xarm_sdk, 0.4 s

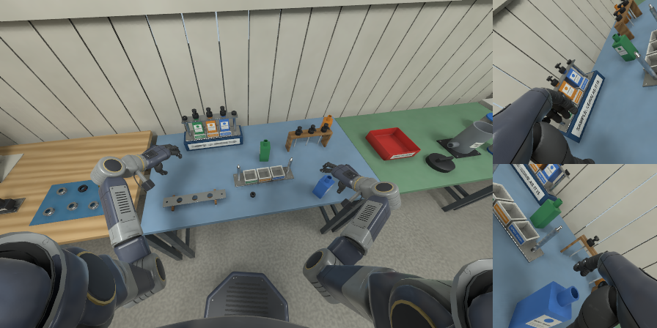R 535 -340 144, 34 -2 -94, 81 51 28, 96, tips 15 -9 124, 23 103 125, 7 103 125, -10 40 66, -22 39 60. L 527 328 225, 34 -4 -94, -80 52 -31, 70, tips 15 -5 124, 21 -89 126, 4 -90 125, -12 -90 122, -28 -92 108. Base. Camera 108 4 798, 60 3 -80, 5 -100 0
right.set_servo_cartesian([535.2, -340.5, 144.4, 163.2, 11.2, 118.8])
right.set_gripper_position(850)
right.move_thumb(14.7, -9.5, 123.7)
right.move_index(23.4, 103.0, 125.3)
right.move_middle(6.6, 102.8, 125.1)
right.move_ring(-10.3, 40.1, 65.8)
right.move_little(-21.8, 38.9, 59.6)
left.set_servo_cartesian([526.5, 328.4, 224.8, -161.8, 8.6, -120.2])
left.set_gripper_position(616)
left.move_thumb(15.1, -4.8, 124.5)
left.move_index(21.0, -88.9, 125.5)
left.move_middle(4.1, -89.8, 125.3)
left.move_ring(-12.5, -89.8, 121.6)
left.move_little(-27.7, -91.8, 108.3)
base.move(0.0, 0.0, 0.0)

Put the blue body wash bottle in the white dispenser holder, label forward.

right.set_servo_cartesian([532.1, -343.6, 139.9, 161.9, 10.7, 129.9])
right.move_thumb(14.8, -9.2, 124.0)
right.move_index(23.3, 102.9, 125.4)
right.move_middle(6.6, 102.9, 125.1)
right.move_ring(-10.4, 40.1, 65.8)
right.move_little(-21.5, 38.8, 59.6)
left.set_servo_cartesian([526.7, 328.5, 225.0, -161.8, 8.6, -120.2])
left.set_gripper_position(618)
left.move_thumb(15.2, -4.5, 124.5)
left.move_index(21.0, -89.1, 125.5)
left.move_middle(4.1, -90.2, 125.3)
left.move_ring(-12.5, -90.4, 121.6)
left.move_little(-27.6, -92.1, 108.5)
